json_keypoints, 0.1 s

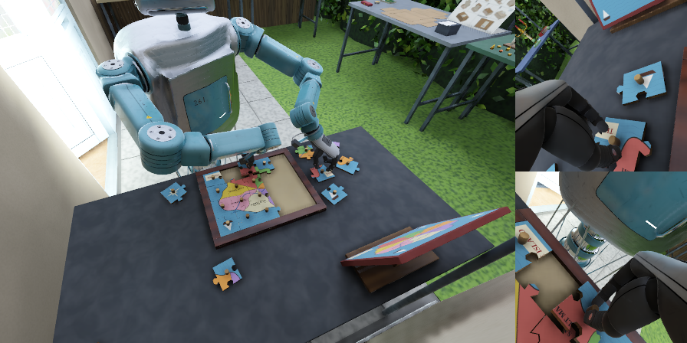R 367 -35 54, 0 1 -100, -95 30 1, 1, tips 16 35 124, 16 58 125, 6 44 69. L 581 145 39, 0 0 -100, -92 -39 0, 12, tips 15 -27 125, 15 -65 126, 7 -43 74. Base. Camera 796 -450 677, -45 49 -75, 74 67 -1
{"right": {"points": [367.8, -36.0, 173.8, 377.4, -38.0, 53.7, 357.5, -31.7, 53.8], "thumb": [16.1, 34.8, 124.2], "index": [15.8, 57.7, 125.5], "middle": [6.0, 43.7, 68.8]}, "left": {"points": [580.4, 145.2, 158.5, 566.0, 138.6, 38.5, 595.8, 151.0, 38.6], "thumb": [15.5, -26.8, 124.7], "index": [15.4, -65.2, 125.7], "middle": [6.7, -43.0, 74.2]}, "base": [0.0, 0.0, 0.000]}

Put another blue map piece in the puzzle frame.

{"right": {"points": [369.3, -36.5, 170.8, 376.8, -37.5, 50.6, 357.6, -32.1, 51.0], "thumb": [17.1, 39.6, 122.5], "index": [16.1, 53.0, 124.0], "middle": [5.9, 43.4, 69.2]}, "left": {"points": [581.2, 146.4, 152.5, 570.1, 141.2, 32.5, 593.2, 150.9, 32.6], "thumb": [14.5, -32.9, 124.7], "index": [15.4, -59.2, 125.8], "middle": [6.6, -43.1, 74.4]}, "base": [0.2, 0.1, 0.000]}
